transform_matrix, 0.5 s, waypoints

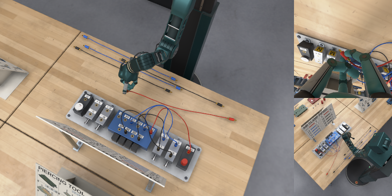R 478 -107 108, 31 -4 -95, 19 98 2, 21, tips 0 30 106, 12 7 152, -12 7 153. Base. Camera 975 245 1233, -40 -19 -90, -46 89 2
matrix: -0.932 0.192 0.307 0.478 0.189 0.981 -0.041 -0.107 -0.309 0.020 -0.951 0.108; gripper: 0.021; thumb: 0.000 0.030 0.106; index: 0.012 0.007 0.152; middle: -0.012 0.007 0.153
base: 0.000 0.000 0.000

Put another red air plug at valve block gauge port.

matrix: -0.810 0.314 0.496 0.556 0.544 0.720 0.432 -0.100 -0.221 0.619 -0.754 0.120; gripper: 0.006; thumb: 0.000 0.029 0.107; index: -0.002 -0.002 0.144; middle: 0.002 -0.002 0.144
